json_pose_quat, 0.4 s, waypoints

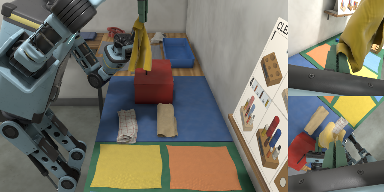R 466 -203 522, 1 -2 -100, -59 -81 1, 3. L 484 -98 322, 54 -83 -13, -84 -54 -3, 2. Base. Camera 473 -1208 769, 0 87 -48, 100 0 0
{"right": {"position": [0.466, -0.203, 0.522], "rotation": [0.010, 0.950, -0.312, 0.009], "gripper": 0.003}, "left": {"position": [0.484, -0.098, 0.322], "rotation": [0.306, 0.657, -0.367, 0.582], "gripper": 0.002}, "base": [0.000, 0.000, 0.000]}

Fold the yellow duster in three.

{"right": {"position": [0.466, -0.220, 0.509], "rotation": [0.010, 0.942, -0.334, 0.009], "gripper": 0.000}, "left": {"position": [0.479, -0.086, 0.345], "rotation": [0.285, 0.697, -0.443, 0.486], "gripper": 0.000}}
